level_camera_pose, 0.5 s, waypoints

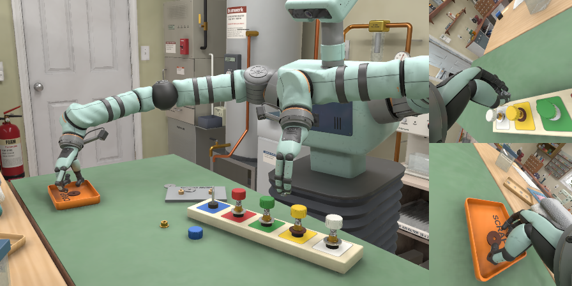R -375 388 1073, 17 98 -6, -33 0 -94, 23, tips 14 15 91, 13 64 92, 5 37 60. L 134 272 775, 0 100 0, 25 0 97, 5, tips 13 -30 104, 20 -49 105, 5 -47 106. Base. Camera 1263, 0 23 97, 100 0 0
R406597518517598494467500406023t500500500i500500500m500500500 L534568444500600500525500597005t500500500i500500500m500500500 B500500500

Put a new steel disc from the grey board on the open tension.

R423587523515599494460501408027t500497500i500503500m500500502 L534568444500600500525500597000t501494498i499504498m500502499
